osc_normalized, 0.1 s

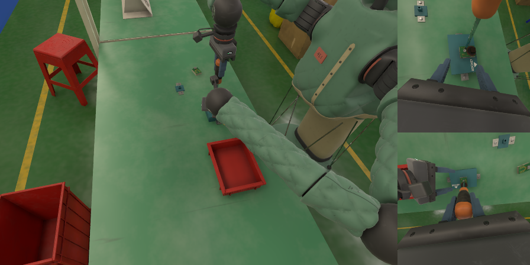R 612 -51 212, 1 -1 -100, 2 -100 1, 29. L 631 -1 75, -26 -59 -77, -92 40 0, 62. Camera 918 559 718, -22 -57 -79, -94 33 2

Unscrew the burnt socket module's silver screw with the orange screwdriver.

[-0.003, 0.000, 0.002, -0.002, 0.002, -0.317, 1.00, 0.000, 0.000, 0.000, 0.000, 0.000, 0.000, -0.12]
